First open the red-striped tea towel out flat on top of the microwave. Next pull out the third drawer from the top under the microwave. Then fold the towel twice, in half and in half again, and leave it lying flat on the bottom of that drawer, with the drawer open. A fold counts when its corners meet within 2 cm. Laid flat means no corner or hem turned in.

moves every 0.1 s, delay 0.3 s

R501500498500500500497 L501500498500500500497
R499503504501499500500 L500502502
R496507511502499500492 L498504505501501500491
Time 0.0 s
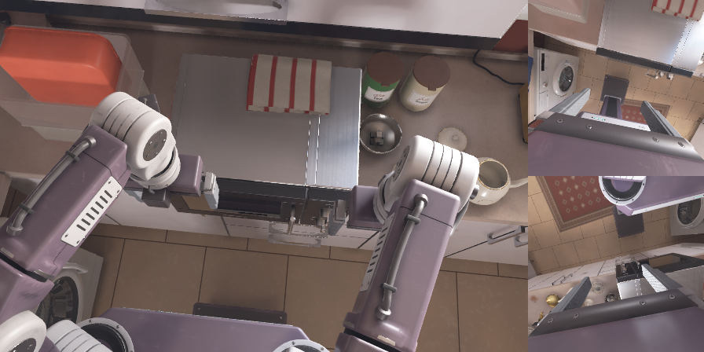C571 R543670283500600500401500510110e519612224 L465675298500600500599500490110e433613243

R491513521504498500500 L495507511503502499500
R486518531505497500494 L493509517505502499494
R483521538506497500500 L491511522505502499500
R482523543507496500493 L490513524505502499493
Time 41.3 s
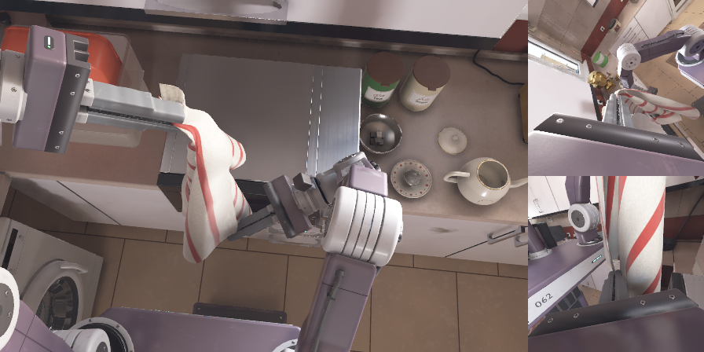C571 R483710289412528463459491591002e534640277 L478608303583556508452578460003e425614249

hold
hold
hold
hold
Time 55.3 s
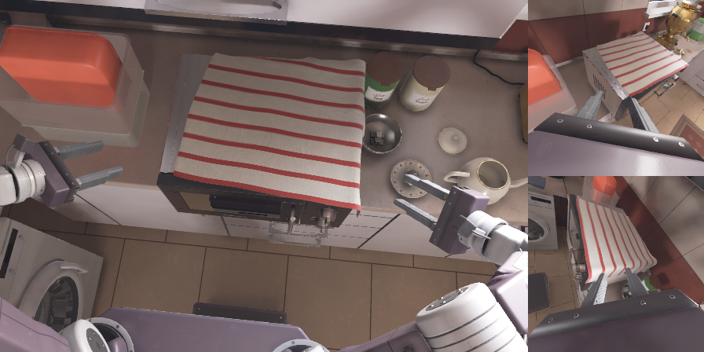C571 R570706310449559562524440576042e560629243 L423704326557566548564501423057e412617253

R499502481504496496500 L499502482495497495503
R500502490 L500501490497499497500
R501501496500498500500 L501500496498500499500
hold
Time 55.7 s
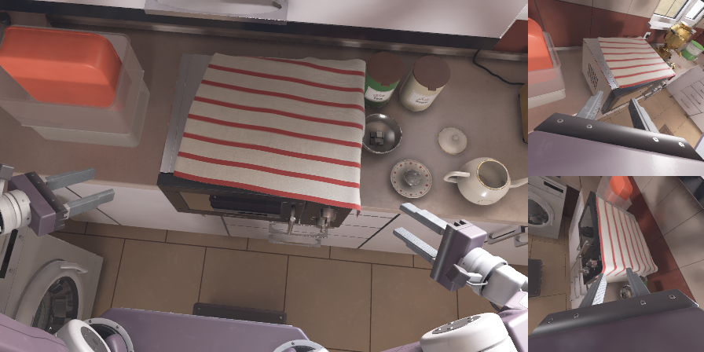C571 R568707296449557564510430571045e559626236 L421705314561563548570484431057e410616248

hold
hold
hold
hold
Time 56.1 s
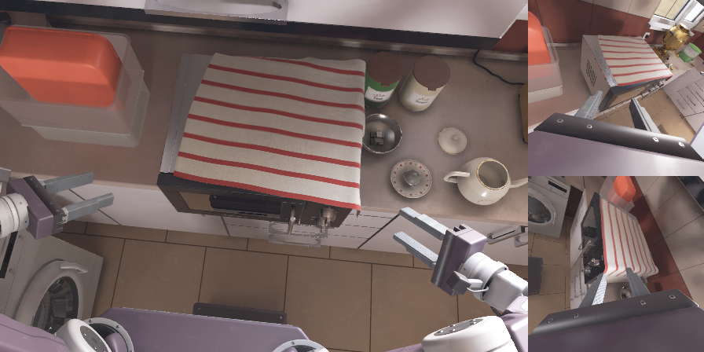C571 R568707295448557563508429570045e559626235 L421705313562563546570481432060e410616248

hold
L501500498
R501500499 L500500498
hold
hold
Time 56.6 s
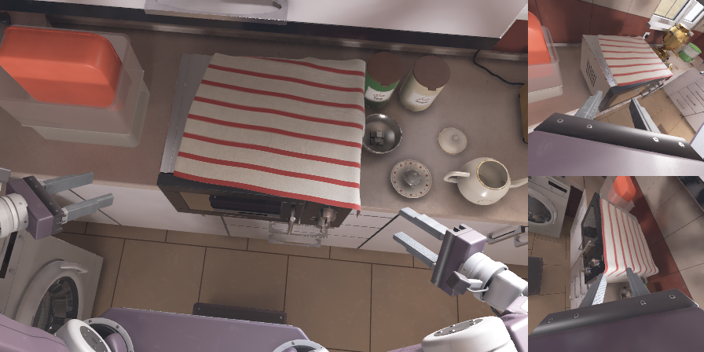C571 R568707295448557563508430570045e559626235 L420705313562563546570481431060e410616248

hold
L507502506499498501496
L514504515498496501488
L522507525496495502500
L527509533494493503492
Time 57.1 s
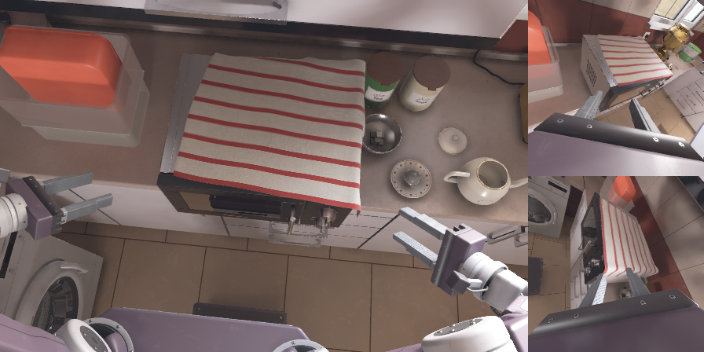C571 R567707295448557563508430571045e559626235 L420705313562563546570481431060e410616248

L530511537493492503500
L531511539494491503491
L532511540494491503500
L532510540494491504492
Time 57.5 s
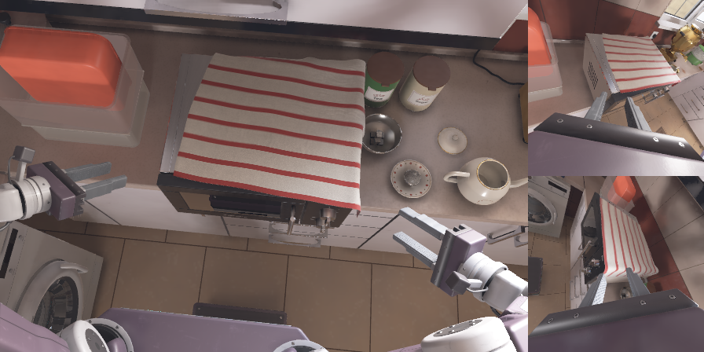C571 R567707295448557563508430570045e559626235 L426708321558567546574480436040e413616252

L532510540495491504500
L532510540496490504491
L532511540496490504500
L532511539496491503496
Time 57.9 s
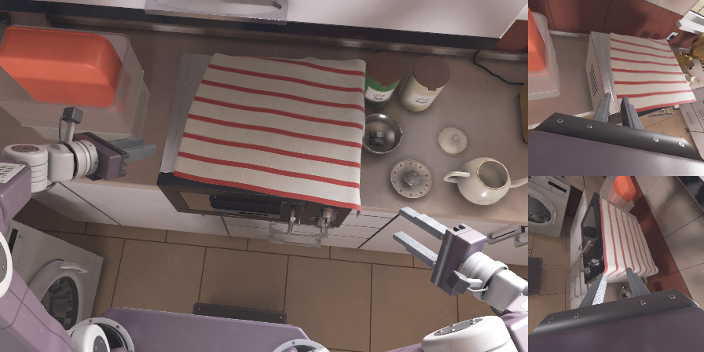C571 R567707295448558563508430571045e559626235 L441714341548576545583477450023e419619262

L530514534497492503500
L527517528498494504500
L523520521499496503500
L520521514499498503500
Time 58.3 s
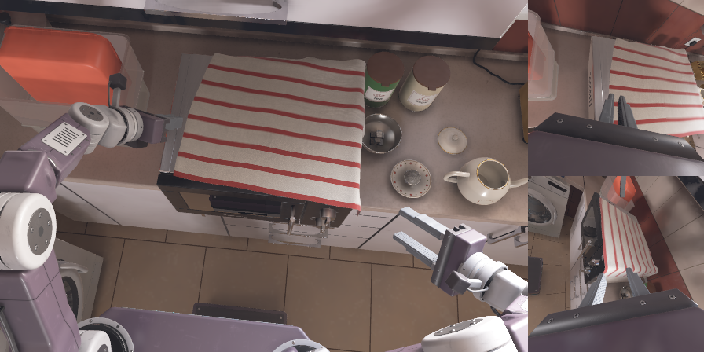C571 R568707295448557563508430570045e559626235 L454719358537581544590479463010e427626274

L516519509
L512515507500500502500
L508508503
hold
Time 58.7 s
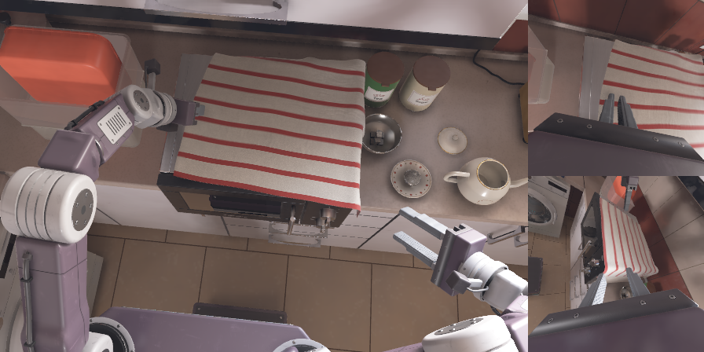C571 R568707295448557563508430571045e559626235 L464727368530585543593482469010e435635283

hold
hold
hold
L501502498501499500500
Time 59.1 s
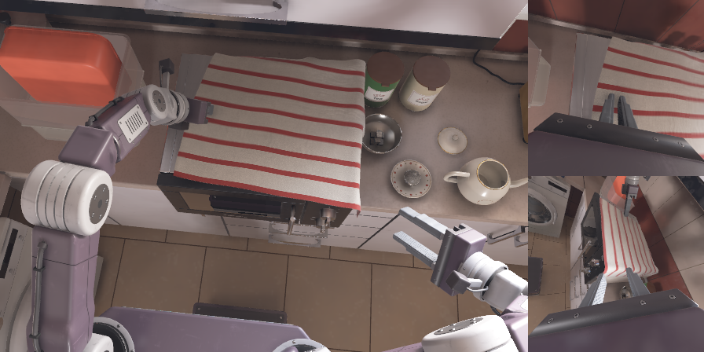C571 R567707295448557563508430571045e559626235 L467732370529586543594484469010e437639286

L501503498
L501503498
L501504498
L501504498
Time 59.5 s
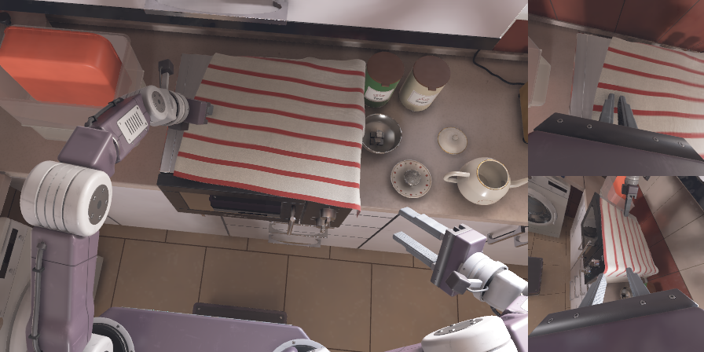C571 R567707295448557563508430570045e559626235 L467732370529585544594484470010e437639286

L501500498
hold
hold
L501500498
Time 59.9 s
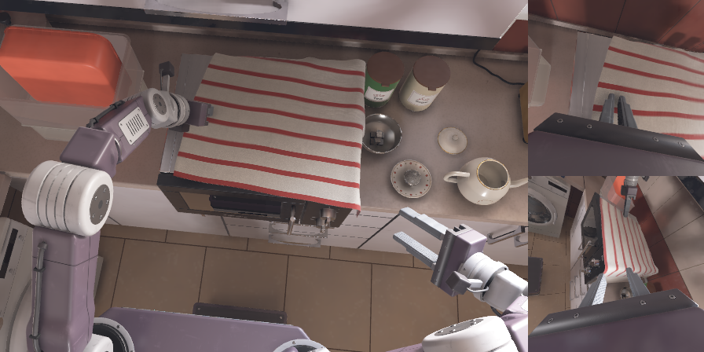C571 R567707295448557563508430570045e559626235 L467733370529585544594484470010e437639286

hold
hold
L499500497
L494501493500499499500
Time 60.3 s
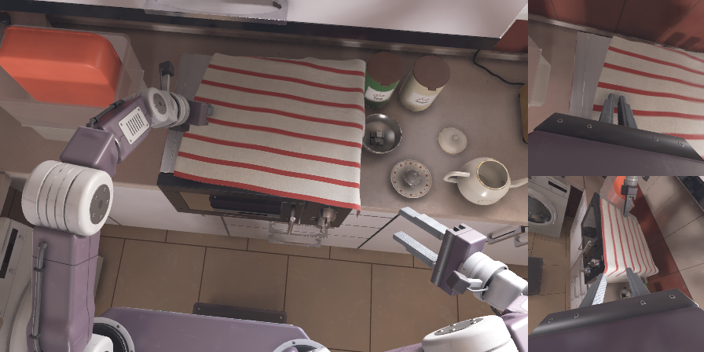C571 R567707295448557563508430571045e559626235 L467733370529585544594484470010e437639286

L489502490500498499500
L486502488500498500500
L485502487500498500500
L485502487499498500500
L485502487499498500500
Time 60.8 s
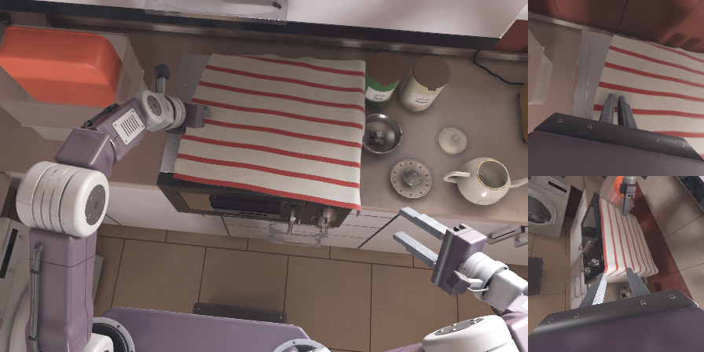C571 R568707295448557563508430570045e559626235 L464733368529585545594483471010e436637285

L486503486499498500500
L485503486500498500500
L486503487500498501500
L488503489499498501500
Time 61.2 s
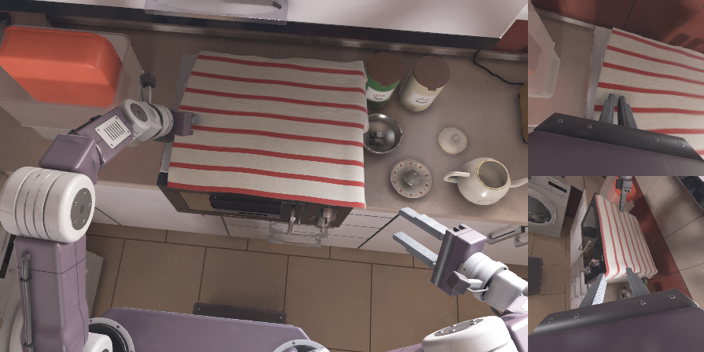C571 R567707295448557563508430570045e559626235 L458733364528585545595483474010e433634283

L493503493
hold
hold
hold
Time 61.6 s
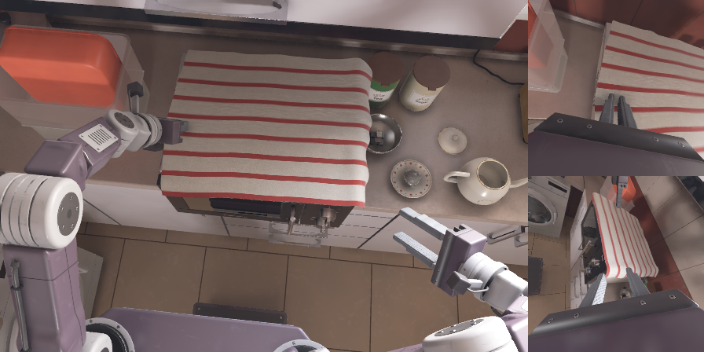C571 R567707295448557563508430570045e559626235 L452733360526585546596483477010e430631280

hold
hold
hold
hold
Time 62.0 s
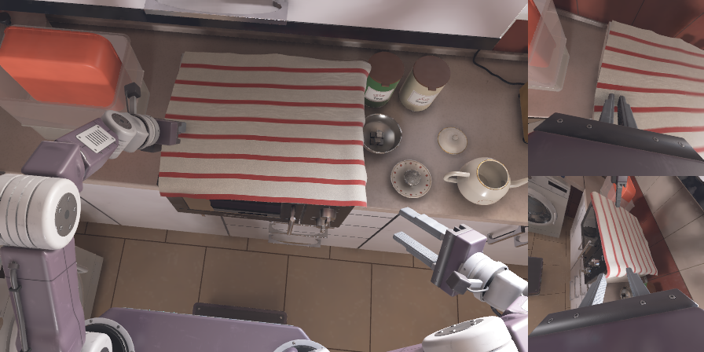C571 R568707295448557563508430570045e559626235 L451733359526585546596483477010e430631280

hold
L500501497
R499500498 L498492496
R497500497500500499500 L496481494499499499500
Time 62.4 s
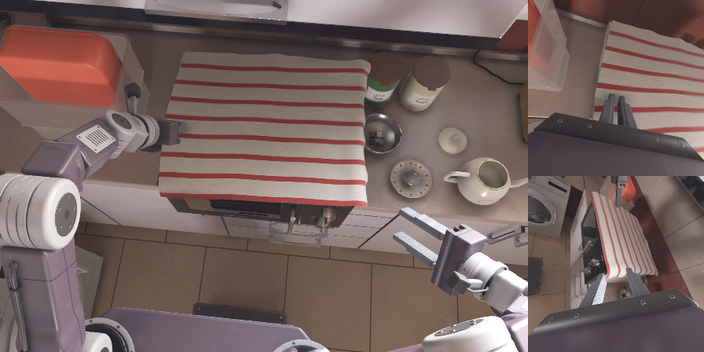C571 R567707295448557563508430570045e559626235 L451733359526585546596483477010e430631280

R494501496 L493472489499498498500
R491502495501500500500 L490468483499497497508
R486504495502499501500 L488474475498494492500
R483507495503497501500 L487484468497491488514
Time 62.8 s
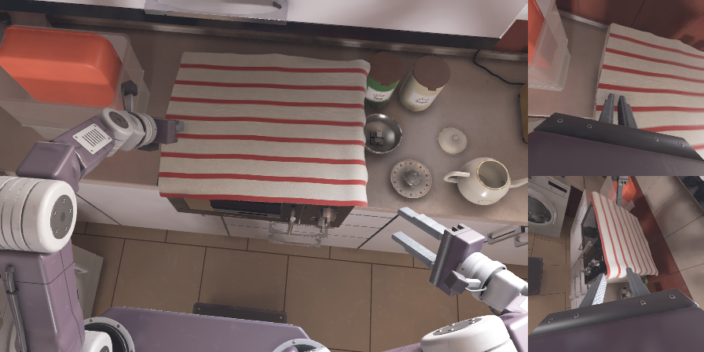C571 R567707295448558563508430571045e558625235 L450729358526585545596482478010e429629277

R481509496503497501500 L487491465496490486500
R481509497502497501500 L487494464496489485506
R481509497502497501500 L487495464495489485500
R481509497502497501500 L488495464495490485507
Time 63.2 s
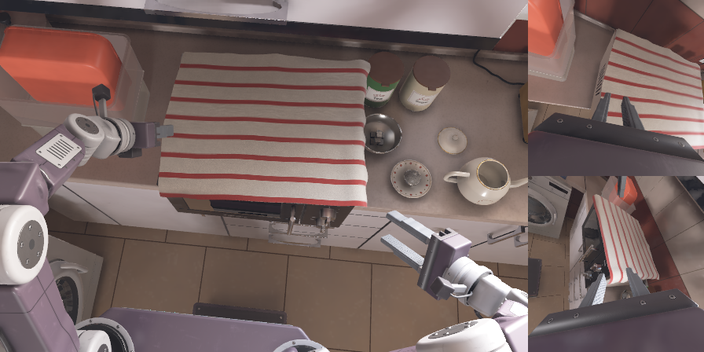C571 R561709294447556564507428569045e557624235 L445718349531583546595472487025e425621266

R481508497503497501500 L488495464494490485500
R481509496503497501500 L487495464493490485507
R482509496502497502500 L487495464493491485500
R482509496502497502500 L487495464492491485507
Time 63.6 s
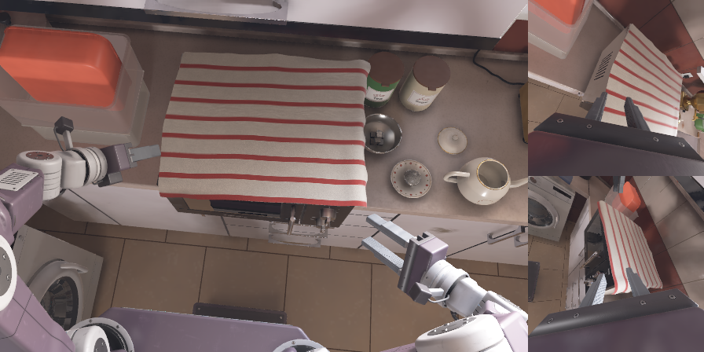C571 R552713293444553564505425566045e557625236 L439716334542578546587451504038e420617257

R481512497503497501500 L487495464492491485500
R482517497504497500500 L488496465492492485505
R484524497506498500500 L489497468491492485500
R486532497508500500500 L490498471491492485500
